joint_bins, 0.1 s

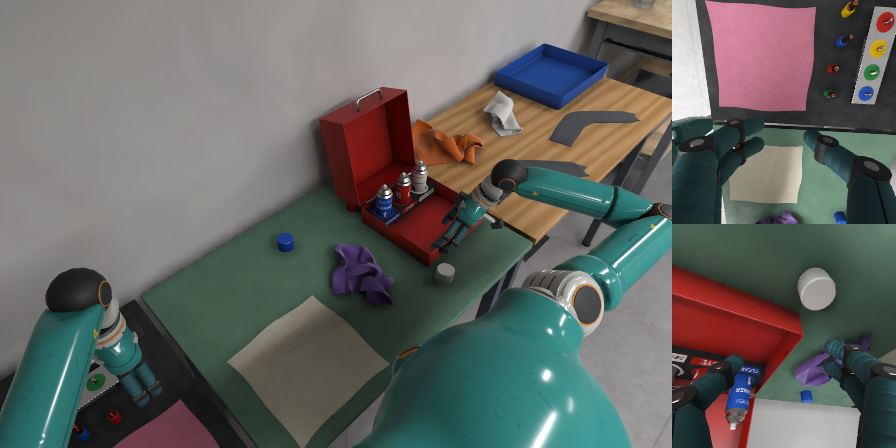R joints -24 80 49 130 -88 68 90, 366 -401 112, 41 23 -88, -46 89 2, 82, tips 0 -50 145, 12 48 147, -12 49 147. L joints 131 93 -94 106 -67 94 39, 449 335 238, -1 -1 -100, 100 0 -1, 39, tips 0 29 146, 12 -28 147, -12 -28 147. Torso joints 426. Base. Camera -44 335 948, 53 -48 -70, -69 -72 -2

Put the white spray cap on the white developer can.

122 112 132 133 132 131 103 167 128 128 128 128 128 128 128 128 128 128 128 128 128 128 128 128 81 128 128 128 128 128 128 128 128 128 128 128 128 128
